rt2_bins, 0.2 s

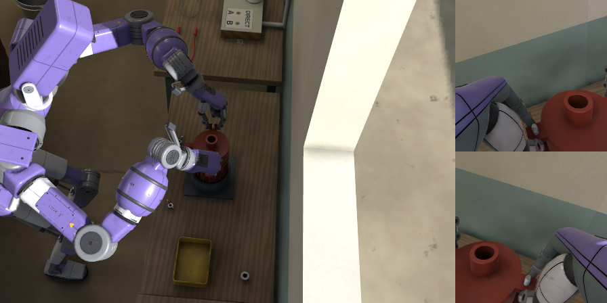R 600 -75 950, 4 34 -94, 100 -1 3, 8, tips 15 31 124, 15 63 125, 7 44 68, -10 40 60. L 601 65 950, 3 -34 -94, -100 -1 -3, 8, tips 15 -31 124, 16 -63 125, 7 -44 68, -10 -41 59. Base. Camera 660 -949 2404, -1 54 -84, 100 7 4

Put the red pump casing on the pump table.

0 128 128 134 128 128 128 255 128 128 128 128 128 128 128 128 127 128 128 127 128 128 134 128 128 128 255 128 128 128 128 128 128 128 128 127 128 128 127 128 128 128
